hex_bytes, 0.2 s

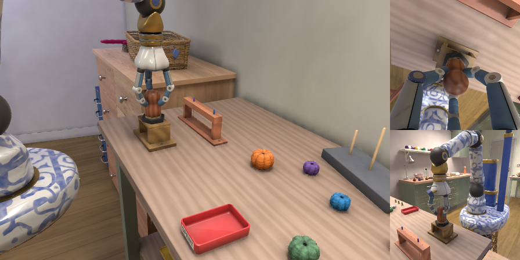R -109 268 749, 0 100 0, 35 1 -94, 28, tips 0 -20 146, 16 15 146, -23 8 147. Base. Camera 391, 1 43 90, 100 -3 0

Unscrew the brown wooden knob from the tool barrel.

8038047FB8007FB2A5E718008327CF7D77CC7BE84C7EB7B4800800800
